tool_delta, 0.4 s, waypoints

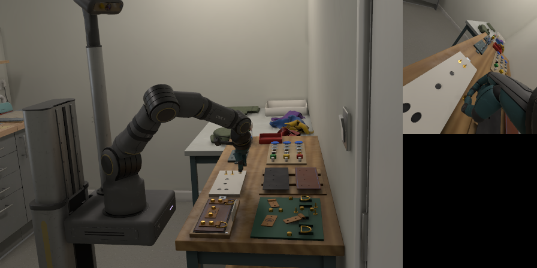R 112 492 1554, -1 100 -10, 21 10 97, 0, tips 15 32 90, 16 45 91, 6 38 54. Base. Camera 546, -1 22 98, 100 6 0

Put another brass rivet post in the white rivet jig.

R557547515503500496500t500502499i501498498m500499501 B500500500
